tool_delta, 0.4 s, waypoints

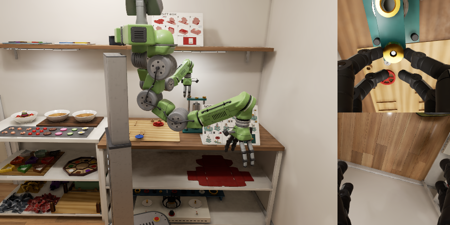R 325 507 959, 0 100 0, -32 0 95, 126, tips 18 -74 147, 18 74 147, -18 74 147, -18 -74 147. L 156 446 1871, 1 100 2, -13 2 -99, 23, tips 18 19 146, 18 -20 147, -18 -15 145, -18 15 145. Base. Camera 1522, 0 30 95, 100 -1 0

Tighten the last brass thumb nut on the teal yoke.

R500500501500500500500 L506486500500500599482t500475488i500537481m500528485r500472485 B500500500
